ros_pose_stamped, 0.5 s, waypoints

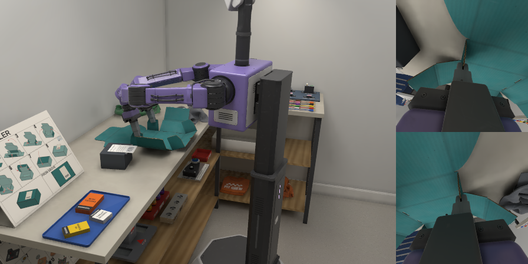R 569 -63 65, -28 -16 -95, 22 -97 10, 2. L 521 144 66, -32 2 -95, 22 -97 -10, 2. Base. Camera -544 1547 768, 43 -82 -37, -88 -47 1
right_pose: {position: {x: 0.5692, y: -0.0626, z: 0.0650}, orientation: {x: 0.981, y: 0.102, z: -0.150, w: 0.068}}
right_gripper: {position: 0.0019}
left_pose: {position: {x: 0.5214, y: 0.1438, z: 0.0657}, orientation: {x: -0.979, y: -0.118, z: 0.162, w: 0.030}}
left_gripper: {position: 0.0019}
base: {forward: 0.0000, left: 0.0000, turn_left: 0.000}

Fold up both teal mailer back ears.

right_pose: {position: {x: 0.5613, y: -0.0690, z: 0.0690}, orientation: {x: 0.993, y: 0.099, z: -0.034, w: 0.046}}
right_gripper: {position: 0.0000}
left_pose: {position: {x: 0.5134, y: 0.1419, z: 0.0717}, orientation: {x: -0.991, y: -0.125, z: 0.043, w: 0.039}}
left_gripper: {position: 0.0000}
base: {forward: 0.0000, left: 0.0000, turn_left: 0.001}
